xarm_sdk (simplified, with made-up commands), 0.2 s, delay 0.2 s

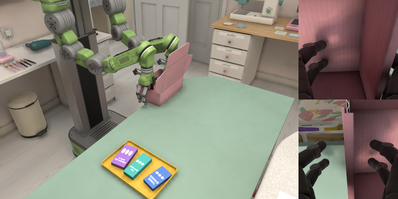R 560 -96 833, 0 1 -100, 0 100 1, 74, tips 19 -45 147, 18 45 146, -18 45 147, -18 -45 147. L 578 96 820, 0 6 -100, 1 100 6, 75, tips 18 45 147, 18 -45 147, -18 -46 147, -18 45 146. Base. Camera 1199 -888 1517, -51 64 -57, 79 61 -3
right.set_servo_cartesian([560.3, -95.9, 833.3, 179.2, 0.0, 179.9])
right.set_gripper_position(499)
right.move_thumb(18.7, -45.1, 146.9)
right.move_index(18.4, 45.0, 146.4)
right.move_middle(-18.4, 45.0, 146.6)
right.move_ring(-18.4, -45.1, 146.9)
left.set_servo_cartesian([578.2, 96.2, 820.2, 176.8, 0.1, 179.5])
left.set_gripper_position(502)
left.move_thumb(18.4, 45.3, 146.8)
left.move_index(18.4, -45.2, 146.7)
left.move_middle(-18.4, -45.8, 146.5)
left.move_ring(-18.4, 44.9, 146.5)
base.move(0.0, 0.0, 0.0)

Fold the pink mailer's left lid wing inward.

right.set_servo_cartesian([568.0, -95.8, 831.5, 180.5, 0.1, 179.9])
right.set_gripper_position(505)
right.move_thumb(18.7, -44.9, 146.9)
right.move_index(18.4, 45.4, 146.4)
right.move_middle(-18.4, 45.4, 146.6)
right.move_ring(-18.4, -45.3, 146.9)
left.set_servo_cartesian([576.9, 97.6, 813.9, 175.7, -0.1, 179.5])
left.set_gripper_position(496)
left.move_thumb(18.4, 45.5, 146.8)
left.move_index(18.4, -44.2, 146.7)
left.move_middle(-18.4, -47.7, 146.6)
left.move_ring(-18.4, 45.2, 146.5)
